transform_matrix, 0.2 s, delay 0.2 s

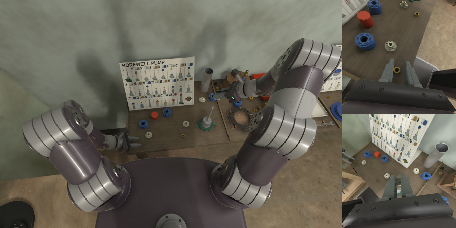R 489 -248 277, 40 55 -74, 82 -57 2, 16. L 324 188 44, 25 -63 -73, -93 -37 0, 29. Base. Head -1 60. Camera 9 -1 920, 50 -1 -87, -2 -100 0
right matrix: 0.404 0.823 0.399 0.489 0.616 -0.567 0.546 -0.248 0.676 0.025 -0.737 0.277; gripper: 0.016
left matrix: 0.275 -0.927 0.253 0.324 -0.677 -0.374 -0.634 0.188 0.683 0.003 -0.731 0.044; gripper: 0.029
base: 0.000 0.000 0.000
head: -0.015 1.049

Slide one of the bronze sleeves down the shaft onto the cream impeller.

right matrix: 0.281 0.919 0.278 0.416 0.680 -0.395 0.618 -0.221 0.677 0.015 -0.736 0.270; gripper: 0.012
left matrix: 0.276 -0.927 0.254 0.324 -0.677 -0.374 -0.634 0.188 0.683 0.003 -0.731 0.044
